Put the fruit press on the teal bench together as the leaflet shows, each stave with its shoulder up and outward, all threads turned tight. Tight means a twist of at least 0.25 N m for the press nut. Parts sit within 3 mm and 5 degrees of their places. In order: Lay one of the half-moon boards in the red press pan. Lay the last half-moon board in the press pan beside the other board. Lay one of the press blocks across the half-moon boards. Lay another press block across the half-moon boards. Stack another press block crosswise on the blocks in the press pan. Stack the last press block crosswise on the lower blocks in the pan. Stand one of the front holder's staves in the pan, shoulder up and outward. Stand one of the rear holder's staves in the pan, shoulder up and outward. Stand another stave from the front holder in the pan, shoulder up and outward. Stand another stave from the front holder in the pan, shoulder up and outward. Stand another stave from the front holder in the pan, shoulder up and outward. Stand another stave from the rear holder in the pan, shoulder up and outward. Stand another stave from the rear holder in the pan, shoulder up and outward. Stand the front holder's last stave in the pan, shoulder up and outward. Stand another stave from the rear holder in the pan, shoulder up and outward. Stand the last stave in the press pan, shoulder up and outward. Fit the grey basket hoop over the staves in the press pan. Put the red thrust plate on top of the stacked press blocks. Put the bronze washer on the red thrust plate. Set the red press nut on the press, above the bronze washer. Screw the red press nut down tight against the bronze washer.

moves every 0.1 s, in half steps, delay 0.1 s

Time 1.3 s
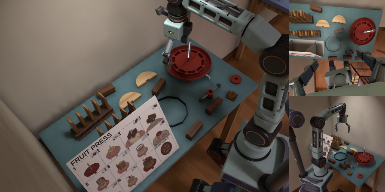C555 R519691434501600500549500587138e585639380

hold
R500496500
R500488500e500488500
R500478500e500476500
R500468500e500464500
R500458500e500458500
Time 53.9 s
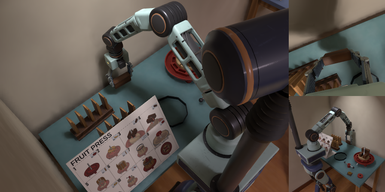C555 R457757463499600501582500558095e510635419

R617442528499494497500
R615444530499496497500
R617442530501496498500
R617442530498494499500
R615444528498494499500
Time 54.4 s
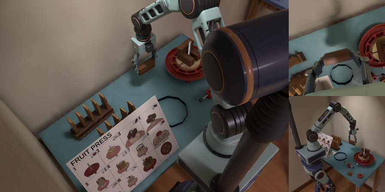C555 R489741470499600501578500562095e531619418

R615444530501496498500
R617442530501496498500
R617442528499496497500
R620446532500496500500
R618452531500494500500
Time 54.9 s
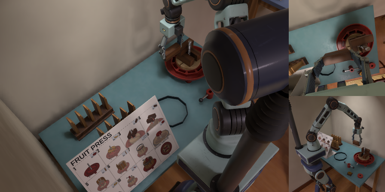C555 R521726478499600501576500566095e550609412

R613484529e554498498
R607530527501496498500
R584570525501496498500
R556584526
R523574525
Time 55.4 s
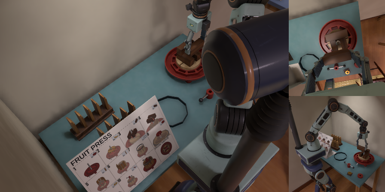C555 R548732485499600500573501569095e563611414

R498552523
R486528516
R489512507
hold
hold
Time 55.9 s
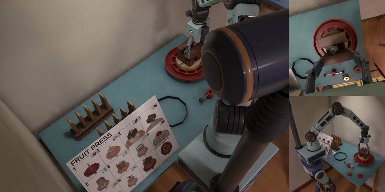C555 R548742490500600501573500569095e563618422

hold
R494502506499498502500
R488506511
R490508509498498499500
R497508503
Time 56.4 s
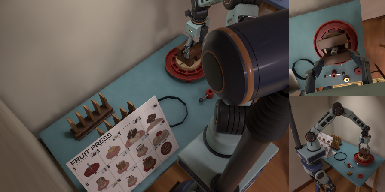C555 R546743491499600500572501569095e563619423

R500508500
R500508500
R500504500
hold
hold
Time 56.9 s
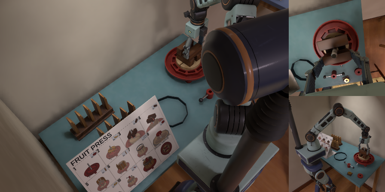C555 R546744491500600500572500570095e563621424

R500502500500500500515
hold
hold
hold
R500486500
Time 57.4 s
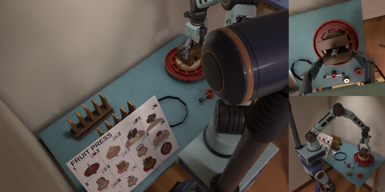C555 R546744491500600500572500570110e563621424

R499462497
R486438485
R463422466
R439434445
R423464429
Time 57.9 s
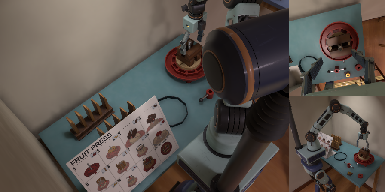C555 R541730486499600501572500570110e561613417

R413492416
R410506413
R410514413499498502500e470482470
R412518414
R412518414498498499500
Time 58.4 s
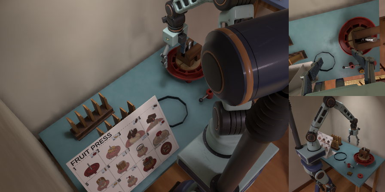C555 R518730464499600501571500570110e552604406

R408516411
R410516413
R410516411
R410518413
R410518413497498501500
